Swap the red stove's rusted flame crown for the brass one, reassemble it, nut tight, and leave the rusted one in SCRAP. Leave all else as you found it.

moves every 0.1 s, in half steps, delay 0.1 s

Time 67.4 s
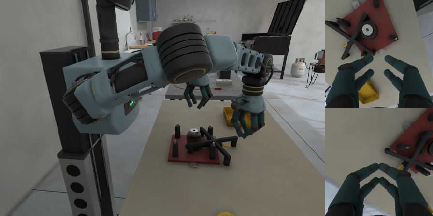C521 R569580400499600501440499580000t519494630i519506631m481507631r481494631e509509354 L534572448500600501424499565023t519520631i519480631m481480631r481520631e523514526

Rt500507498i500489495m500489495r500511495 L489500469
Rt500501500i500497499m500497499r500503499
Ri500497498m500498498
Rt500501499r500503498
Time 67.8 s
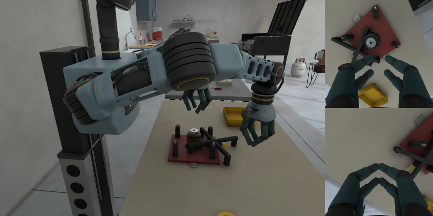C521 R574584397500600500440500580000t519494631i519506631m481506631r481494631e512513354 L532572442500600501430499571023t519520631i519480631m481480631r481520631e527513518

Rm500497498 L500500498
L500500498
R489498508500504500500t500499499i500499499m500499499r500501499 L500502514500496500500
R476496524500512500500t500493500i500506500m500506500r500494500 L506506538500488500500
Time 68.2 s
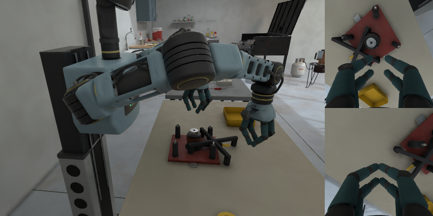C521 R574584397500600500440500580000t519493630i519506631m481507630r481494630e512513354 L533572442500600501430499571023t519520631i519480631m481480631r481520631e527513518

R457492547500520500500t500487501i500513501m500512501r500487501 L515510570500480498500
R442490568500524500500t500488501i500514501m500513501r500486501 L524516597500478498500
R432488582500524500500e492468528 L529518617500476500500
R425490589500524500500r500495500 L531522627500476500500
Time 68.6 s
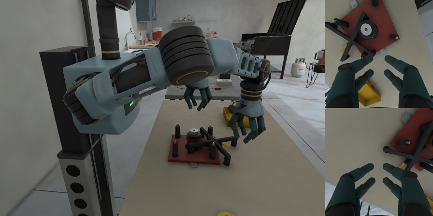C521 R566583405500600500449500586021t519481631i519518631m481518631r481482631e511510355 L536574454500600500422500563023t519520631i519480631m481480631r481520631e523516527

R423490587500522500500 L531522627500476500500e430542592
R426490583500524502500 L530522623502476500500e428540581
R436490569500524502500t500501500i500499500m500499500r500501500 L525518605502478500500e437534561
R450494553500524502500 L519514582502478500500
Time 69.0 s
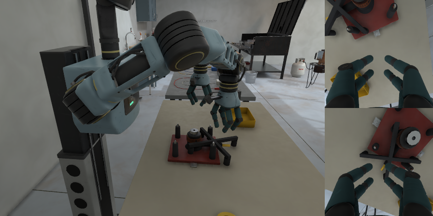C521 R554581421500600499462501593026t519479631i519521631m481521631r481479631e509504361 L542578476500600499414501551023t519520631i519480631m481480631r481520631e511524544

R467494534502518500500 L513508553502482500500
R482498515
L501500508
hold
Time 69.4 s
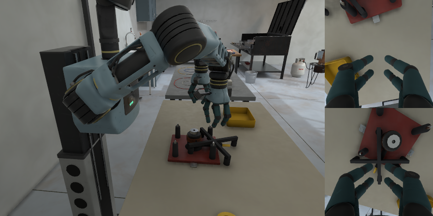C521 R549580427500600500471500596024t519480631i519520631m481520631r481480631e508502366 L544580485500600499410500543023t519520631i519480631m481480631r481520631e504528550

L498498498502500500500
hold
hold
hold
R498502498
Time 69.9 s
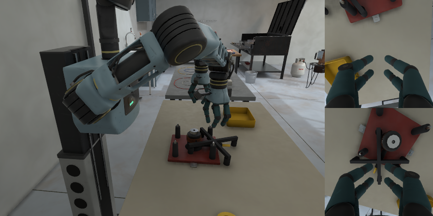C521 R549581427500600500471500596024t519480631i519520631m481520631r481480631e508502366 L544580485500600500410500543023t519520631i519480631m481480631r481520631e504528550

R498518498500500502500
R496540499503500506500
R496562499503500506500e519530507
R498574498503500506500e522534509
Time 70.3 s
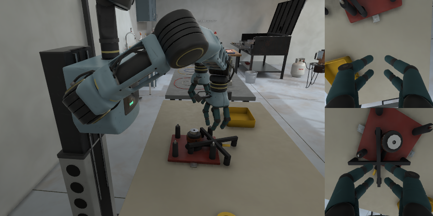C521 R548585427498600501471499596024t519480631i519520631m481520631r481480631e509503366 L544580485500600500410500543023t519520631i519480631m481480631r481520631e504528550

R498574498503500504500e520532511
R498564498
R498548498
R498534498
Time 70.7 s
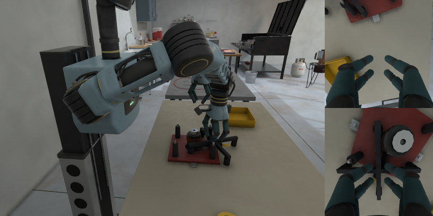C521 R548597427496600502471497596024t519480631i519520631m481520631r481480631e513509367 L544580485500600500410500543023t519520631i519480631m481480631r481520631e504528550

R498518498
hold
hold
R498500498
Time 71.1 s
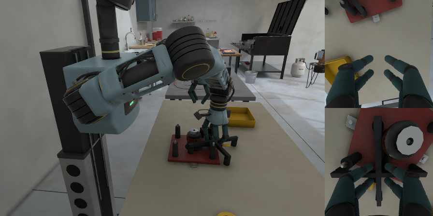C521 R548601427496600502471497596024t519480631i519520631m481520631r481480631e514511368 L544580485500600500410500543023t519520631i519480631m481480631r481520631e504528550

hold
Rt500505500i500494500m500495500r500505500
hold
R497500496t500505500i500494500m500495500r500505500 L498498498500498500500
Rt500505500i500494500m500495500r500505500
Rt500505500i500494500m500495500r500505500 L498498498500500500500
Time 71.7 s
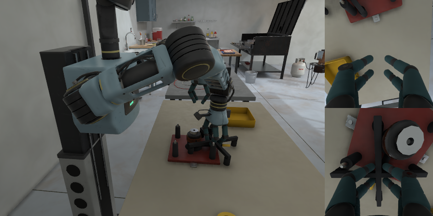C521 R548601427496600502471497596014t519485631i519515631m481516631r481485631e514511368 L544580485500600500410500543023t519520631i519480631m481480631r481520631e504528550

Rt500501500i500499500m500495500r500505500
Rt500505498i500491496m500493497r500507497
Rt500515493i500477488m500479489r500521489
Rt500523487i500465477m500467478r500533478
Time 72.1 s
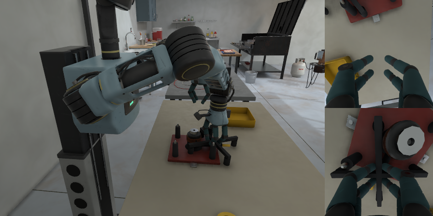C521 R548601427496600502471497596009t519488631i519512631m481513631r481488631e514511368 L544580485500600500410500543023t519520631i519480631m481480631r481520631e504528550

R499492496t500524486i500463475m500465476r500535476
R499482494
R499460494
R497438494e484474490
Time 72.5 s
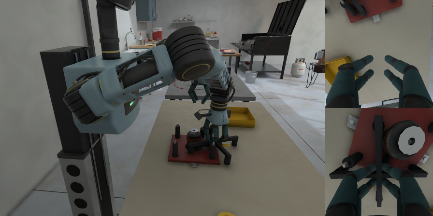C521 R549600426496600502471497596006t519489630i519511631m481511631r481489630e514511367 L544580485500600500410500543023t519520631i519480631m481480631r481520631e504528550

R496416499500500498500e480464491
R498404498499500496500e477460494 L495498495500502500500
R501400496497500496500e476462492 L490498477500516500500
R510406486497500496500e478470491 L484498452500530500500
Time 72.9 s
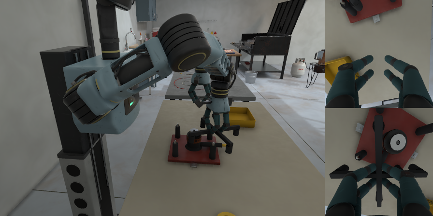C521 R549586426497600502471497596006t519489630i519511631m481511631r481489630e511505365 L544580485500600500410500543023t519520631i519480631m481480631r481520631e504528550

R532430460497500496500e487486482 L476498417500540500500
R556458432e496502474 L470496391500544498500
R577486411e505520471 L465496374500546500500
R585504401500500498500e512530472 L465496368500546500500
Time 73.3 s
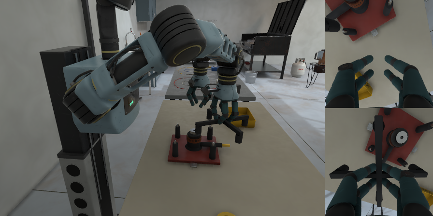C521 R555575419499600500471499596006t519489630i519511631m481511631r481489630e508502362 L540579471500600500422500563023t519520631i519480631m481480631r481520631e512524544

R586520403e519540477 L462496366498546500500
R582536406e521546482 L463496368498546500500
R573558415e527556490 L461494373498546500500
R563572427e527566492 L464494380498546500500
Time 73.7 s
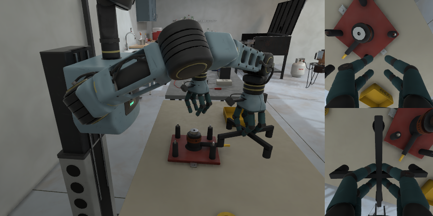C521 R571580402499600501471499596006t519489630i519511631m481511631r481489630e510508357 L535579448500600501442499582023t519520631i519480631m481480631r481520631e525518526

R546572446e525568490 L470496400498546500500
R530562463e519556495 L476498425496544501500
R515538481 L485498458496532499500
hold
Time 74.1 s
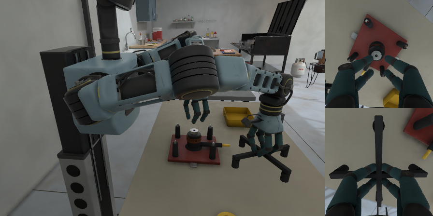C521 R579592393499600501471499596006t519489630i519511631m481511631r481489630e514518355 L530579431500600501466499594023t519520631i519480631m481480631r481520631e531516508

hold
hold
hold
hold
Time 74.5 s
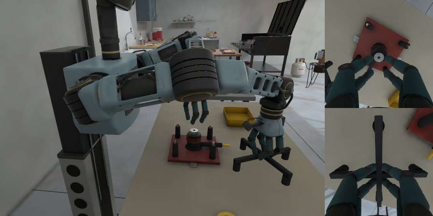C521 R580594393500600500471500596006t519489630i519511631m481511631r481489630e515520355 L530578430500600500470500596023t519520631i519480631m481480631r481520631e532516507

hold
hold
R496494503
R494494503 L496498503
R496494503
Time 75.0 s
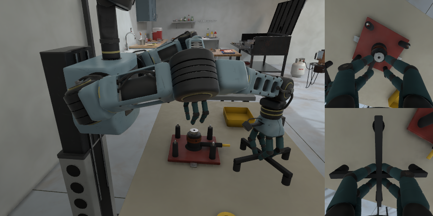C521 R580594393500600500471500596006t519489630i519511631m481511631r481489630e515520355 L530578430500600500470500595023t519520631i519480631m481480631r481520631e532516507

R496494503
hold
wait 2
R496510501 L496508501500508500500
R496526499 L496518501500516500500
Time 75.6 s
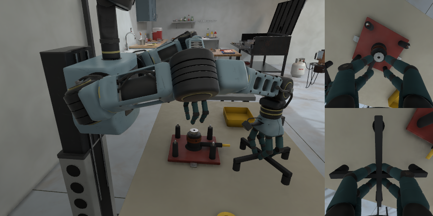C521 R580594393500600500471500596006t519489630i519511631m481511631r481489630e515520356 L530578430500600500470500595023t519520631i519480631m481480631r481520631e532516507

R496538499 L496526501500524500500
R496540499 L498530500500524500500
R496532501 L498540500500518500500
R496524501 L496548501
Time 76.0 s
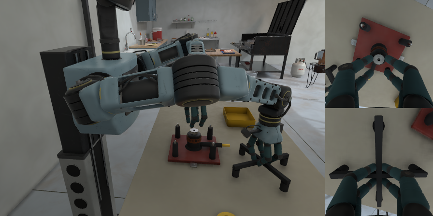C521 R579601393500600500471500596006t519489630i519511631m481511631r481489630e516523355 L530583430500600500483500599023t519520631i519480631m481480631r481520631e532519507

R496512501 L496548503
L496538503e505514493
L496522501e502502498
Le501500496
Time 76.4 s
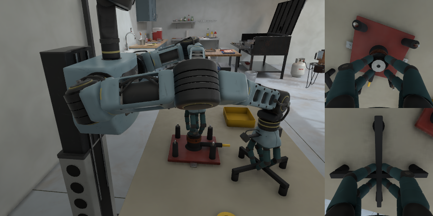C521 R579603393500600500471500596006t519489630i519511631m481511630r481489630e516525355 L530591431500600500485500599023t519520631i519480631m481480631r481520631e534522506

hold
hold
Rt500522488i500463474m500465476
R498500500t500517492i500471483m500472484r500527484 Lt500494500i500505500m500504500r500495500
Rt500506498i500489496m500490496r500510496
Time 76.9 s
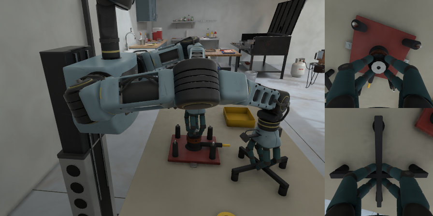C521 R579603393500600500471500596006t519489630i519511631m481511630r481489630e516525355 L529592430500600500485500599023t519520631i519480631m481480631r481520631e534522506

Rt500499500i500501500m500501500r500499500 L500498500500498500500t500497500i500505500m500499500r500495500
Rt500497500i500503500m500503500r500497500 Lt500500499i500505500m500499500r500495500
R498500500t500496500i500505500m500505500r500495500 L500500500500500500500i500505500r500495500
R498494500t500483500i500518499m500517500r500483500 Lt500495499i500504499m500505499r500496499
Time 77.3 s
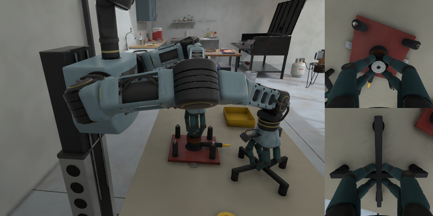C521 R579603393500600500471500596012t519486631i519514631m481514631r481486631e516525356 L530591430500600500484500599014t519516631i519486631m481481631r481514631e534522506

R498486500t500480500i500520499m500520500r500480500 L498500500500494500500t500492498i500507497m500510497r500493497
R498468500t500485500i500515500m500515500r500485500 L498500500500454500500i500508496m500510497r500493496
R496454501t500494500i500507500 L498500500502412500500t500494498i500509496m500509497r500491496
R492438501e490468500 L498498500502380498500t500494498i500510496m500507498r500491497e497486494
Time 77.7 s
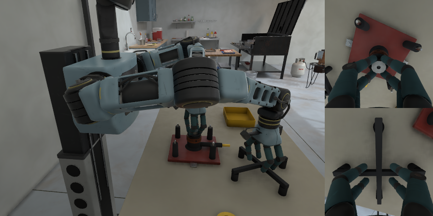C521 R579600393500600500471500596049t519467631i519532631m481532631r481468631e516524355 L530592430500600500471500596006t519511630i519489630m481488629r481510629e534522506

R486428502m500501500 L498498500502368498500t500493497m500508497r500492497
R474422504 L498496500500364498500t500493497i500511495m500508496r500491496e493478497
R464420506500502500500 L498496500500362500500t500492497i500511496m500510496r500490496
R462432506 L500496500500362500500t499491497i500511495m500512495r500489495
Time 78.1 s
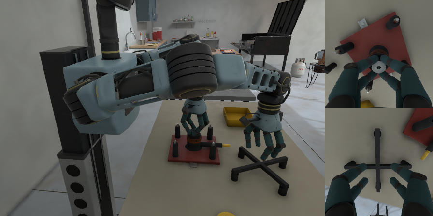C521 R577588393500600500471500596050t519467631i519533631m481533631r481467631e513517354 L530592430500600500413500548002t519510629i519492629m481489629r481507629e533520505

R468446503 L500496500500362500500i500513494m500513495r500487494e493478495
R480468503 L500498500500362498500t499491496i500516492m500513494r500485492
L498498500500362498500t499490495i500517491m500514493r500484491
L498498500500362498500t499489495i500518491m500515493r500483491
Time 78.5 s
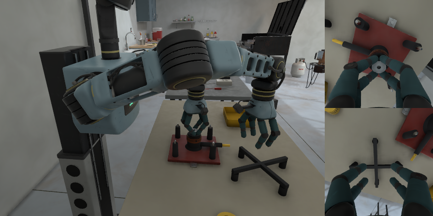C521 R572580394500600500472500596050t519467631i519533631m481533631r481467631e510512351 L530591430500600500405500469001t519509630i519491630m481491629r481508629e532516504

R498500500 L500498500500364500500t499489495i500519490m500516492r500482490e491476491
L500496500500364500500t499488494i500520489m500517491r500481489
L500496500502364500500i500521488m500518490r500480488
L500496500502362500500
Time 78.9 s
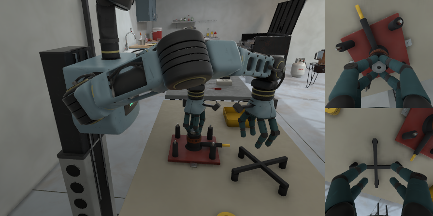C521 R572580394500600500472500596050t519467631i519533631m481533631r481467631e510512351 L529591430500600500458500409000t519508629i519492629m481491629r481508629e530512503

L500496500500362500500e486470488
L500496500500362500500
L500496500500364498500
L500496500502364500500
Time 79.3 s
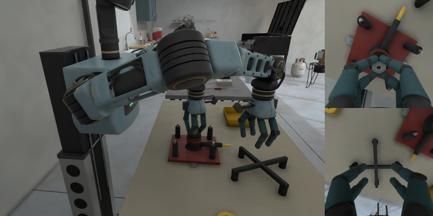C521 R572580394500600500472500596050t519467631i519533631m481533631r481467631e510512351 L529591430499600500538500407000t519508629i519492629m481491629r481508629e528507501

L500496500502364500500e481466483
L500496500500364500500
L500496500500364500500
L498496500500364500500
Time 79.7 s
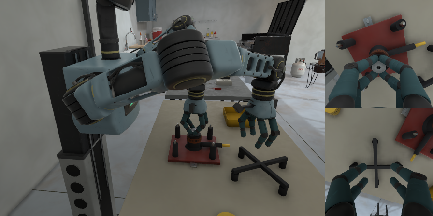C521 R572580394500600500472500596050t519467631i519533631m481533631r481467631e510512351 L530592430500600500593500464000t519508629i519492630m481491629r481507629e525501498

L500496500502362500500
L498496500502362500500e469460469
L498496500500364500500
L498496500500364500500
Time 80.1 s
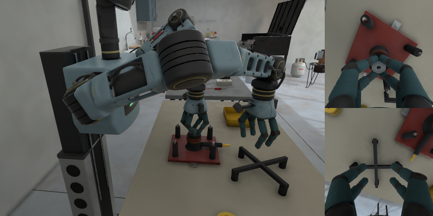C521 R572580394500600500472500596050t519467631i519533631m481533631r481467631e510512351 L530592430500600500590500544000t520508629i519492630m481491629r481507629e521495494

L500496500500372500500
L500496500500408500500
hold
L500496500500484500500
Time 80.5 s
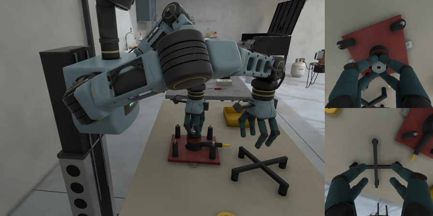C521 R572580394500600500472500596050t519467631i519533631m481533631r481467631e510512351 L530592430500600500542500591000t520508629i519492630m481491629r481507629e515489489

hold
hold
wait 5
Lt499494498i500511495m500509496r500489495
L498496500500508498500t500499500i500499500m500499500r500499500
